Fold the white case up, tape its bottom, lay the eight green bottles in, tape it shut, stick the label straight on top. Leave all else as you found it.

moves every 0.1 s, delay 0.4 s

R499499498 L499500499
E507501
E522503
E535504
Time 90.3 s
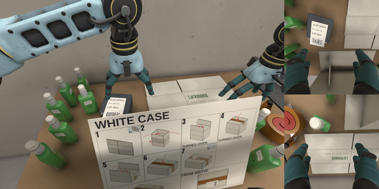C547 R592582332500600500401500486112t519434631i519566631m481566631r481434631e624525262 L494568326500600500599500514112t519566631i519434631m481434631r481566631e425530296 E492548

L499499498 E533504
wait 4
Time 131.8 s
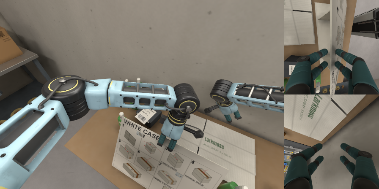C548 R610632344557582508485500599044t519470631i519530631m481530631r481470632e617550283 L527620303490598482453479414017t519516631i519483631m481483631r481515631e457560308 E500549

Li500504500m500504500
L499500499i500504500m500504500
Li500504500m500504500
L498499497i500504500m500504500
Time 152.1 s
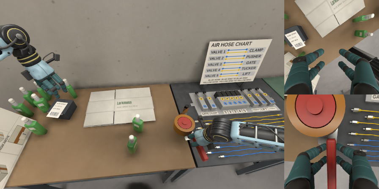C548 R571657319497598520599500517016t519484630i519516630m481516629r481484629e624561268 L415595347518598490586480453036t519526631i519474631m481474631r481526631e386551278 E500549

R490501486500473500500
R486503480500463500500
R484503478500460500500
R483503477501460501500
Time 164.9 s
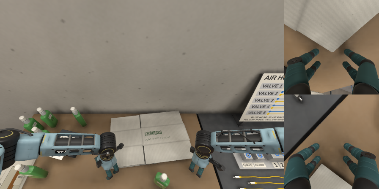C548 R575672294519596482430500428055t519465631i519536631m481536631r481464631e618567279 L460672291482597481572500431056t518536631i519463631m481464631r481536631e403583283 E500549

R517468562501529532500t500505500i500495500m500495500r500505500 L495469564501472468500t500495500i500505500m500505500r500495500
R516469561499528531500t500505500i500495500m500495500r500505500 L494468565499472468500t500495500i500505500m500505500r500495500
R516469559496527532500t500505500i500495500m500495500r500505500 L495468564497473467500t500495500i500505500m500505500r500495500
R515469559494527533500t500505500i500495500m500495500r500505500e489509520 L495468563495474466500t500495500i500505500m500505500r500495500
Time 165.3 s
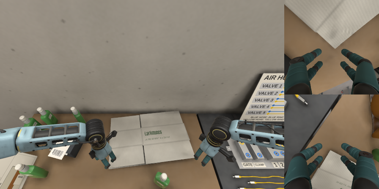C548 R578658307490598484418483446043t519471631i519530631m481531631r481469631e625559268 L460658304508598484583485447045t518530631i519469631m481470631r481530631e392575278 E500549

R514470557493525533500t500505500i500495500m500495500r500505500e483514529 L495470562493475466500t500495500i500505500m500505500r500495500
R512473553493523531500t500505500i500495500m500495500r500504500e479520532 L496472558492477467500t500495500i500505500m500505500r500495500
R508481536495515522500t500505500i500495500m500495500r500504500e482518523 L497481540494483476500t500495500i500505500m500505500r500496500
R504490517498508512500t500505500i500495500m500495500r500504500 L498489520t500495500i500505500m500505500r500496500
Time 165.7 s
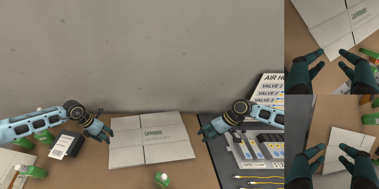C548 R583647327451587491417450476031t519477631i519524631m481525631r481475631e625560270 L459648325548587491584452475033t518524631i519475631m481475631r481524631e389572274 E500549

Rt500505500i500495500m500495500r500504500 Lt500495500i500505500m500505500r500496500
R499498498t500505500i500495500m500495500r500504500 Lt500495500i500505500m500505500r500496500
Rt500505500i500495500m500495500r500504500 L500499498t500495500i500505500m500505500r500496500
Rt500505500i500495500m500495500r500504500 Lt500495500i500505500m500505500r500496500
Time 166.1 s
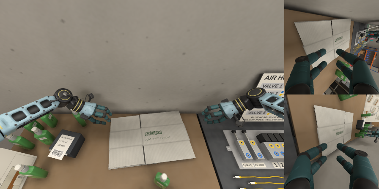C548 R586638344425566499434425499019t519484631i519519631m481519631r481480631e619565277 L458639343575566499566425499021t518517631i519481631m481481631r481519631e392576275 E500549

Rt500505500i500495500m500495500r500504500 Lt500495500i500505500m500505500r500496500
Rt500505500i500495500m500495500r500504500 Lt500495500i500505500m500505500r500496500
Rt500504500i500495500m500495500r500504500 Lt500495500i500505500m500505500r500496500 B498499502
Ri500495500m500495500r500504500 Li500505500m500505500r500496500 B489496513
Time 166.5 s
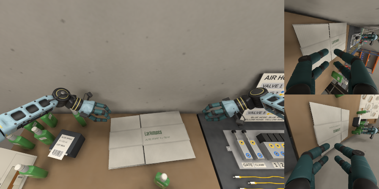C548 R586638345423564500436423500007t519490631i519513631m481514631r481485631e619566278 L458638344576564500564424500009t518511631i519486631m481487631r481514631e392576276 E500549

Rm500495500r500504500 Li500505500m500504500r500496500 B475491528
Rm500497500r500504500 Lr500496500 B465487539
Rr500504500 Lt500498499i500503499r500499500 B466487537
Rt500503499i500496498m500498499r500502499 Lt500495498i500507497m500505498r500495498 B477492525
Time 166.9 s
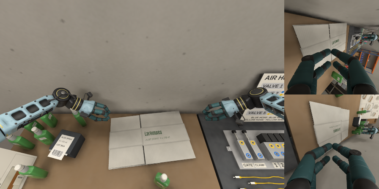C548 R587638344424564500436424500000t519495631i519508631m481508631r481489631e619566276 L458638344576564500564424500000t518505631i519491631m481493631r481510631e392576273 E500549

Rt500505498i500492497m500494498r500505498 Lr500496498
hold
Lt500496498m500505498r500496498
Ri500493497r500504498
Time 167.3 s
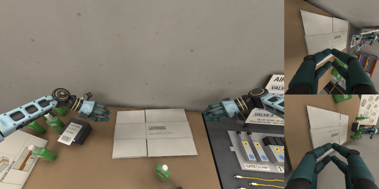C548 R587637345424564501436424499000t519494632i519508632m481506632r481492631e619566279 L458638344576564501564424500000t518506632i519492632m481494632r481508631e392576276 E500549

Rt500504498i500494497 Li500506497
Rm500496498
Rt500503498 Lt500497498
Rm500495497
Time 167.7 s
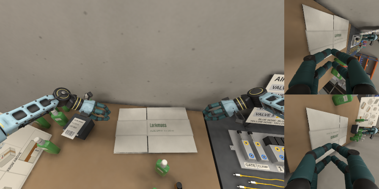C548 R586639345423564500436423500000t519495632i519507632m481505631r481492631e618566277 L458639344576564500564424501000t518505632i519493632m481495631r481508631e392576275 E500549

hold
Li500505497
hold
Rm500496498
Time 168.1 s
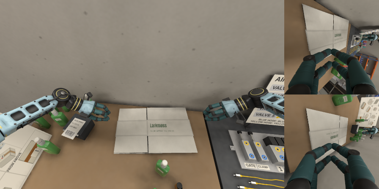C548 R586638345424564500436424499000t519494631i519507632m481505631r481492631e619566279 L458638344576565501565424500000t518505631i519493632m481495631r481508631e392576277 E500549

R500499497i500495497 L500499497t500497499i500505498
R499504499e498506503 L500504499e502505502
R499512500t500503498r500504498e498513503 L500512500t500498499e502513502
R499521500i500495498e498522502 L500521500i500505498e502521502
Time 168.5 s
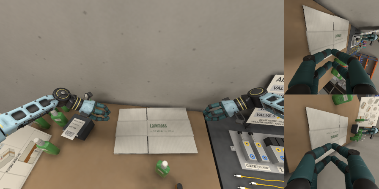C548 R586638344424564500436424500000t519494631i519507631m481504631r481492631e619566277 L458638344576564500564424500000t518505631i519493631m481495631r481508631e392576275 E500549

R500528499e497527503 L499528499e502527501
R500529498t500502499e497529502 L499529499i500504498e502528501
R500528498e498528502 L499528498m500504498e502528502
R499526498m500496498e499527502 L500526499e501527502
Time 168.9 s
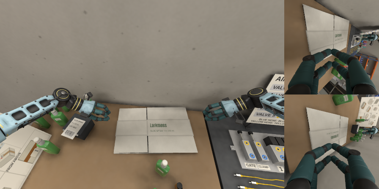C548 R586639345424564500436424500000t519494631i519507631m481505631r481492631e619567278 L458639344576564500564424500000t518505631i519493631m481495631r481508631e392577276 E500549

R499526499i500496498e499528502 L500527499e501528501
R499526499r500503498e499528502 L500527499e501528501
R500523499e500527501 L499524499r500497498e500527501
R500516499e501521500 L499516499e499521500
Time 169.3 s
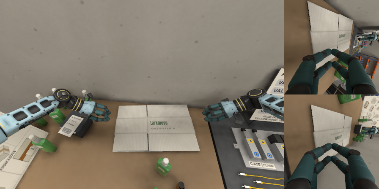C548 R586640344423564500436423500000t519494631i519507631m481505631r481492631e618568278 L458640344576564500564424500000t518506631i519493631m481495631r481508631e392578276 E500549

hold
hold
Rt500502499
Lt500498499
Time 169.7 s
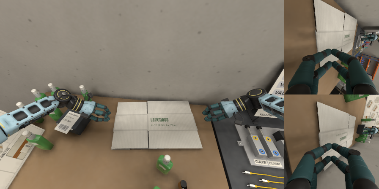C548 R586639344424564500436424500000t519494631i519507631m481504631r481491630e619567278 L458639344576564500564424500000t518506631i519493631m481495631r481508631e392577276 E500549

R499500499
hold
R497507498m500497498 L501508498
R494523498500499500500 L502524496m500503498
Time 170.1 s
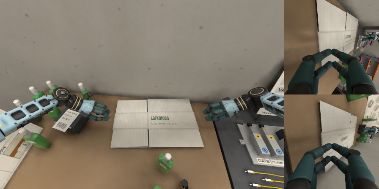C548 R586638345424564500436424500000t519494631i519507631m481504630r481491630e619566278 L458638344576564500564424500000t518506631i519493631m481495631r481508630e392576276 E500549

R492537498e483528509 L503537495
R492542499e478535510 L503542496
R495535498t500502499e481530506 L502534498i500503498
R497521498i500497498 L501521498
Rr500503499
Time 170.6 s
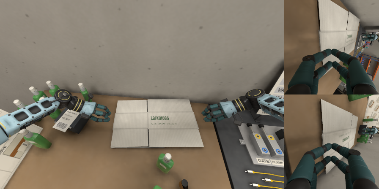C548 R585642345423564500436423499000t519494631i519507631m481505630r481491630e618567279 L459642344577564500564423500000t518506631i519493631m481495631r481508630e393577276 E500549

Lt500499499
hold
L500499499
R500500499 L500500499t500498499
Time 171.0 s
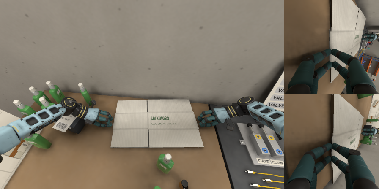C548 R584654344423564499436423499000t519494630i519507630m481505630r481492630e611577281 L460654343577564500564423500000t518506631i519492630m481495630r481508630e397583277 E500549

R500502499 L500502499
R500505499 L500505499
R499506499 L500506499
R499506499 L500507499i500504499
R499506499 L500507499
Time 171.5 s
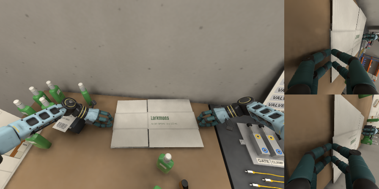C548 R584654344423564499436423499000t519494630i519507630m481505630r481491630e611577281 L460654343576564500564424500000t518506630i519493630m481495630r481508630e397583277 E500549

R499499499 L500499499i500503499
R499498499
R499498499 Lt500498499
Lt500498499i500502499
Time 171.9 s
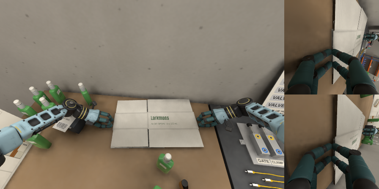C548 R584656345423564500436423499000t519494630i519507630m481506630r481493629e610579282 L460656343576564501564424500000t518506630i519494630m481495630r481508630e398584278 E500549

hold
hold
R497499498 L502499499500499500500
R494499498 L505499499
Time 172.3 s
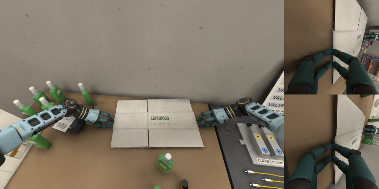C548 R584655344424565499436424499000t519494630i519507630m481505630r481492630e610579282 L460655343576565500565424500000t518506630i519493630m481495630r481508630e398584277 E500549

R492498498 L507499499
R492499498 L507499498
R492499499 L507499499500500499500
R493499499 L506499499
R493498498t500501499 L507498499t500497500
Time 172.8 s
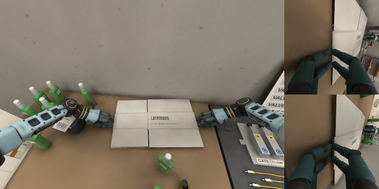C548 R583655344424564499436424499000t519494630i519507630m481505630r481492630e611578281 L461655343576565501565424501000t518506630i519493630m481495630r481508630e398584277 E500549

R493497498m500500501 L507497498
R493494496500499502500m500502501r500505498 L508493496500500499500t500497499
R493489494499499503500t500505498i500493497m500500501r500510496 L507488494500500498500m500506498r500497499
R492480491500499506500t500506498i500492497 L507479492501500495500i500505498
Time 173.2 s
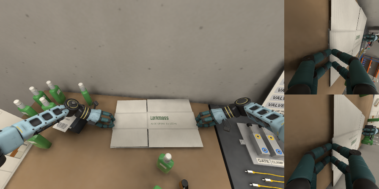C548 R581655344424565500435424499000t519494630i519507630m481500628r481489631e612578281 L462655343577564501564423501000t518506630i519493630m481494630r481508630e399584278 E500549

R491472489500500508500t500508498i500491497m500500501r500513495 L508472490501500492500
R489464488500500512500t500509498i500490497m500499501r500514495 L509464489501500487500
R487457490500500516500t500511497i500489496m500498500r500516494 L512457489500500483500t500495498i500511496m500515495r500494498
R487451493500499520500t500512496i500488495m500496499r500517493e506502488 L513451493500500479500t500487493i500523487m500526486r500482490
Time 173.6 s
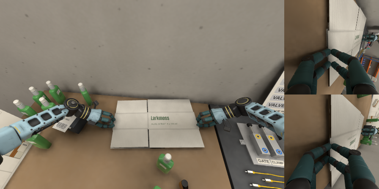C548 R580652343422563499437422500000t519493630i519505629m481497626r481487632e614576278 L463652341577563501563423501000t518505630i519491631m481491631r481506629e396583276 E500549

R487448496498499523500t500512495i500489494m500494498r500518492e501509490 L513447496498500477500t500486492i500525486m500528485r500480488
R489445498490501525500t500513494i500487493m500492496r500519491e497513496 L511445498491498475500t500492496i500514493m500517492r500489495
R493444499481502526500i500486492m500490495r500520490e493515501 L507443499481497474500t500499500i500504499m500506498r500499500
R494443499472504526500t500514493i500485492m500489494r500522490e492515501 L505443499472496474500t500501500i500502499m500505498r500501500
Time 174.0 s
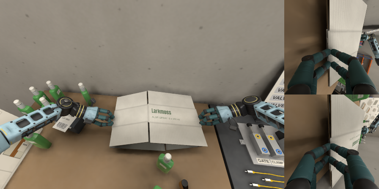C548 R579640340415553500447415500000t519493631i519503630m481498627r481488632e618573274 L465640339585553501553415500000t518504630i519492630m481492631r481504629e393581273 E500549

R494446499465506525500t500511495i500490495m500494497r500516493e493516498 L505445499466495474500m500505498
R494457498461507521500t500508497i500494498m500498500r500511496e495515494 L504457499461493478500
R496472498458507517500e494517491 L504471498458492482500m500504498
R496485497457506511500e495517492 L503485498456494489500
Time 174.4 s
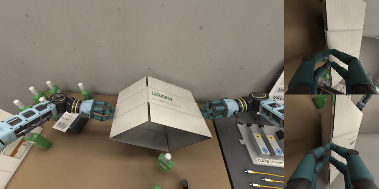C548 R575618340403524495476405517000t519494631i519502629m481498627r481489632e618577271 L468618339597524498524405518000t518505630i519492631m481493631r481506630e391580271 E500549

R496494498456503506500e492517495 L503493499456497494500
R496498499456501502500e492514497 L503498500457499497500
R496499499456500501500r500511495e492512499 L503499499457500499500
R496499499458500500500e495508499 L503500499459500500500
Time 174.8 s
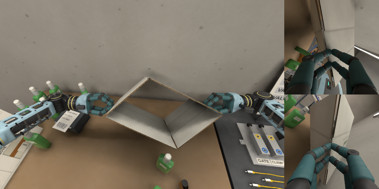C548 R574606340400502498497421561000t519493632i519505631m481500629r481489632e617582268 L470606338600502501501421562000t518506630i519493630m481494630r481508630e390580270 E500549

R496499498461500500500 L503499498461500500500
R496500498466500500500 L503499498466500500500
R498499499472500499500t500509496i500491496m500494497r500512495 L504499497471499501500
R503500501482498492500t500507497i500494498m500497499r500508497e498497507 L508501492481497507500
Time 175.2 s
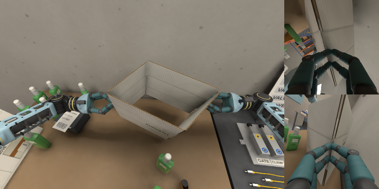C548 R573606340400500499499463593000t519493632i519505631m481501629r481490632e615586267 L471606339600500501499463593000t518506630i519493630m481494630r481508630e390578271 E500549

R510501504492496484500t500505497i500496498m500499499r500506497 L513502485491494515500t500498499m500504499
R514502506499493479500 L517503480497493521500
R516503506501492477500 L518502478499492523500i500503499
R516502506502492476500t500505498i500497499 L519502478498492523500t500499500
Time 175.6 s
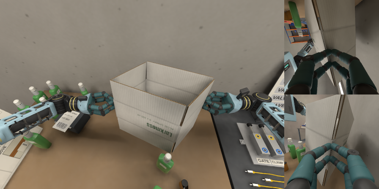C548 R572606340400500499498495600000t519493632i519504631m481501629r481490632e615586267 L472606338600501502498496600000t518506630i519493630m481494630r481508630e390577271 E500549

R514503506503493476500r500505498 L518503479498493523500
R507509504503495479500t500504498e502486509 L516509486498495520500
R498516500503497483500i500497498e503492502 L513515493498497516500
R489520498502499488500m500497499 L514518499498499511500
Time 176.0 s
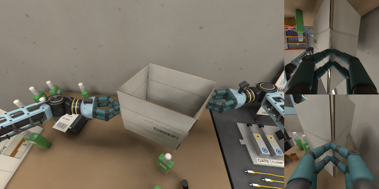C548 R578608342404527489489501599000t519493632i519505630m481503630r481491631e615581273 L478608332595528511489500599000t518506630i519492630m481495630r481508630e384568266 E500549

R484518497502499492500i500498499 L516517501499500507500t500497499
R479513496t500504498i500498499m500498499 L519513502
R476508495 L522508503500500502500
R474504494 L525504503t500499500
